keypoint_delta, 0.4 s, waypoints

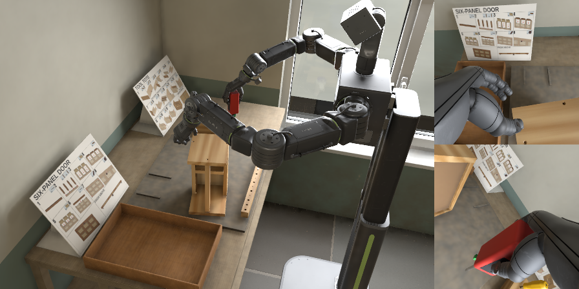R 88 990 1702, 0 100 -1, -99 0 -17, 36, tips 12 15 104, 17 62 105, 4 64 105, -11 55 102, -24 60 92. L -91 907 1305, 28 83 48, 90 -41 17, 39, tips 13 -13 104, 20 -65 106, 5 -65 105, -8 -34 55, -18 -33 50. Base. Camera 2134, 1 58 81, 100 -2 0

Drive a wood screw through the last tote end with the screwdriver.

R598548388477502506510500496t505546477i499468487m500479491r502504501l500500500 L530572444499424565535454559t500499500i500501500m500501500r500500500l500500500 B500500500
